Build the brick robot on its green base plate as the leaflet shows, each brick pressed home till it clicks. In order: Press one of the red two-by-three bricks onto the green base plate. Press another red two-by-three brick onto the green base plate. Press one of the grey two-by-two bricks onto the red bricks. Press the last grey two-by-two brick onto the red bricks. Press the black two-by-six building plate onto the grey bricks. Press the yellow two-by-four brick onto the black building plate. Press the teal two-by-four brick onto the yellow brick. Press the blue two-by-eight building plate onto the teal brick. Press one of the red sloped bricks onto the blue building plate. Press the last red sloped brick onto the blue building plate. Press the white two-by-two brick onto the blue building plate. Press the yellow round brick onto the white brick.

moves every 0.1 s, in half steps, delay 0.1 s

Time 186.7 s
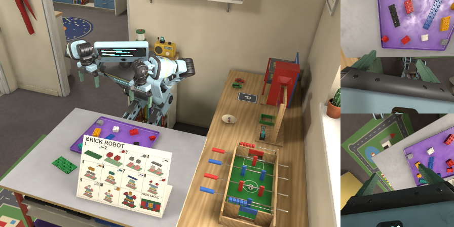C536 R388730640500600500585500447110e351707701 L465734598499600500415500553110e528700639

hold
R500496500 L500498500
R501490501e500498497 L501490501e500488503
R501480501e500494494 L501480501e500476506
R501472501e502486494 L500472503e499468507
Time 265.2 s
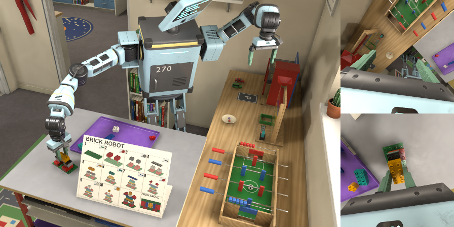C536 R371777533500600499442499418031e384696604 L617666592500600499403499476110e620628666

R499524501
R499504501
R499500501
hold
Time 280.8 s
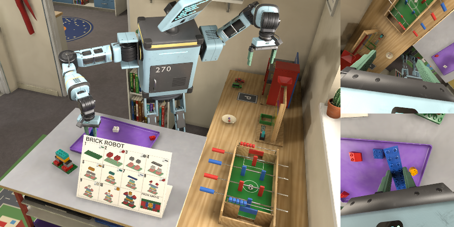C536 R399769565501600500400501501031e366689630 L616666591500600499403500476110e620628666

R432472426499436501500
R432474426500436500500e523488453
R430480425499438499500
R432484423497438500500
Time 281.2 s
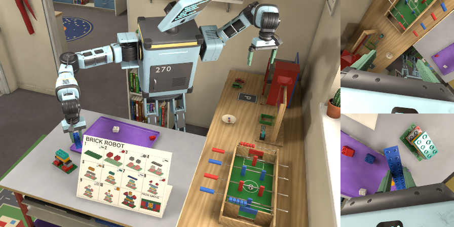C536 R384763549501600500411501455031e370688622 L616666591500600499403500476110e619628666

R441504437499444501500
R453518450499454501500
R473526471499470501500
R489524488500482500500
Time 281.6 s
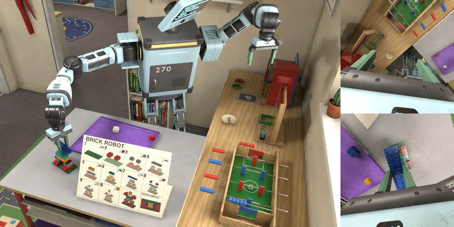C536 R372763535501600499436500423031e378689610 L616666591500600499403500476110e619628666

R496516499500492500500
R499508501
R500504500
hold
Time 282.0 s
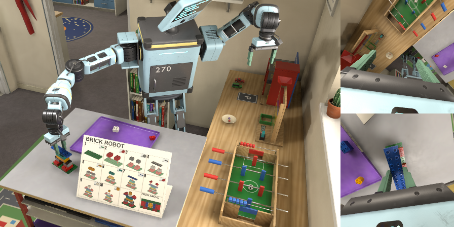C536 R370767533501600499442500418031e380691607 L616666591500600499403500476110e619628666

hold
hold
hold
R500504500501498501500
R500508500501496501500
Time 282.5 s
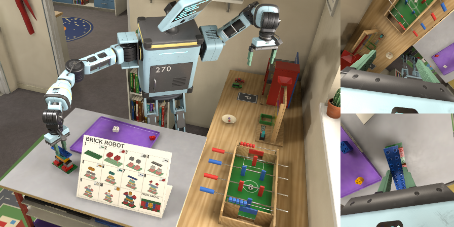C536 R370767533501600499442500418031e380691607 L616666591500600499403500476110e619628666

R500510500
R499508501
R501502501
R503500500
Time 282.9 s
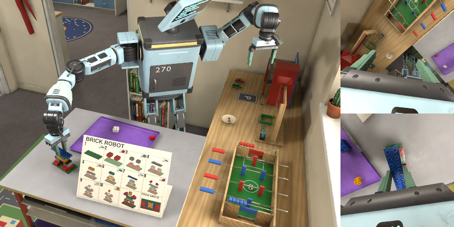C536 R370768533501600500444500417031e381691606 L616666591500600499403500476110e619628666

R501500501
R499500501
R496500502
hold
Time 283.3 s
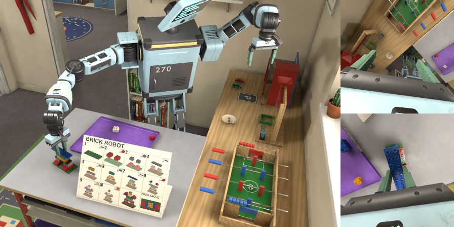C536 R370768533501600500444500417031e380691607 L616666591500600499403500476110e620628666

R500500497
R501500496
R504500498
R504502501
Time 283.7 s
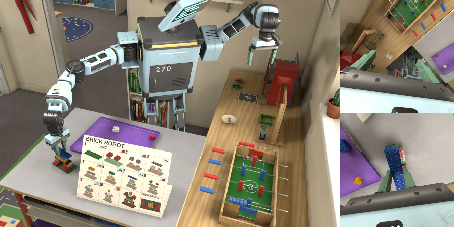C536 R370768533501600500443500418031e381692606 L616666591500600499403500476110e619628666

R500512500
R497526500
R496536502
R496544502
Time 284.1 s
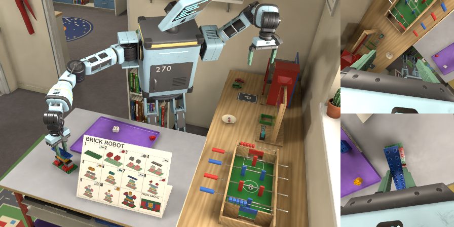C536 R371769533501600499443500418031e381692606 L616666592500600499403499476110e619628666

R496544502
R496540502
R496522502
R496504502
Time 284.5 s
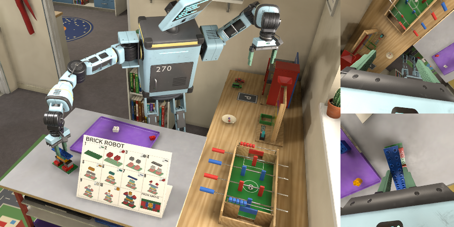C536 R371770533501600499443499418031e382693606 L617667592499600499403499476110e620628666

R496500502
hold
R500500503
hold
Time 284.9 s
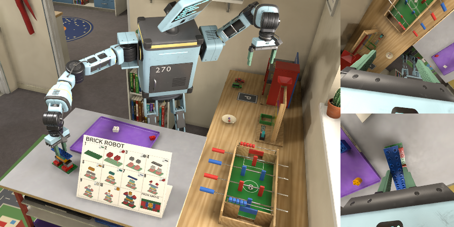C536 R370769533501600499444500417031e380692607 L616666591500600499403500476110e619628666

R500500500
R500500500500500500514
R500500500
hold
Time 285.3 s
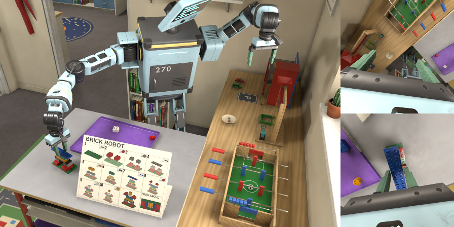C536 R370769533501600500444500417043e380692607 L616666591500600499403500476110e619628666

hold
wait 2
R500482500
R501462501
R513446509500498500500
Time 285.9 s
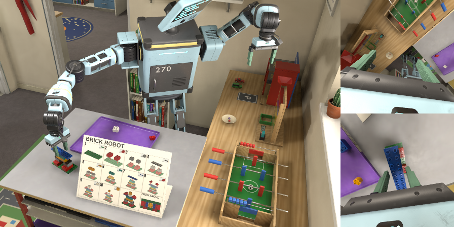C536 R370768533501600500444500417045e380691607 L616666591500600499403500476110e619628666

R528446522
R549464541501496501500
R567490554501494501500
R579508559500494500500
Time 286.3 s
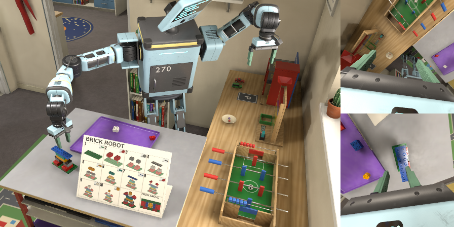C536 R376757538500600500445500416045e374687614 L616666591500600499403500476110e620628666

R581518556501496499500
R584526547501496499500e492498512
R589528536501496499500
R592528523501496499500
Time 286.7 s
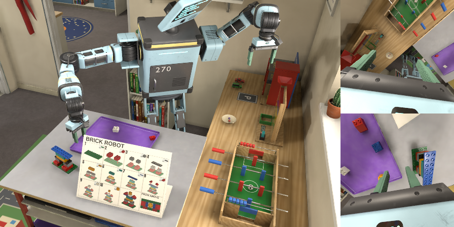C536 R394761550500600500448500414045e370687621 L616666591500600499403500476110e620628666

R594530514501494499500
R595532501500494500500
R594532493500496500500
R591538487501496499500e546504439
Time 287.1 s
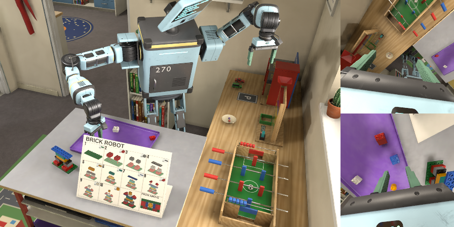C536 R414767554500600500452500412045e374688615 L616666591500600499403500476110e619628666

R584544486501494499500e550506440
R567548487500494500500
R548550491
R525542496
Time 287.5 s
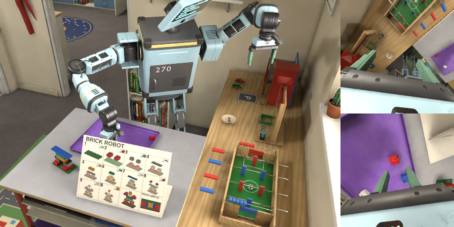C536 R432776551500600501455501411045e384690603 L616666591500600499403500476110e619628666

R508530499499498499500
R501516501
R500506500
R501502499500500500500
